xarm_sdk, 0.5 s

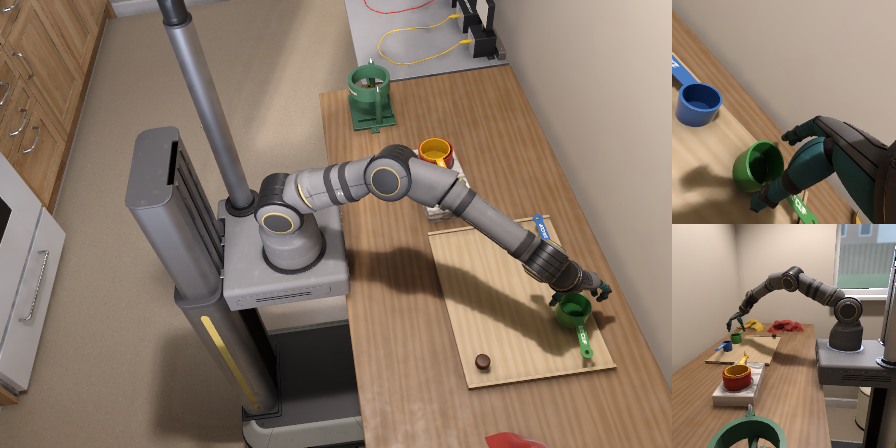R 630 -227 87, 0 1 -100, 100 4 0, 79, tips 12 -7 104, 18 82 106, 3 86 105. Base. Camera 187 -777 1131, -2 62 -78, 99 -10 -10
arm.set_servo_cartesian([630.3, -227.0, 87.4, -179.8, -0.5, 92.5])
arm.set_gripper_position(828)
arm.move_thumb(12.5, -7.0, 104.3)
arm.move_index(17.7, 82.2, 106.3)
arm.move_middle(3.1, 86.0, 105.4)
base.move(0.0, 0.0, 0.0)

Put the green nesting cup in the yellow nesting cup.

arm.set_servo_cartesian([631.3, -228.1, 77.2, -180.0, -0.2, 92.4])
arm.set_gripper_position(833)
arm.move_thumb(12.5, -7.4, 104.6)
arm.move_index(17.9, 86.1, 104.9)
arm.move_middle(3.1, 85.9, 105.4)
base.move(0.1, -0.1, 0.0)
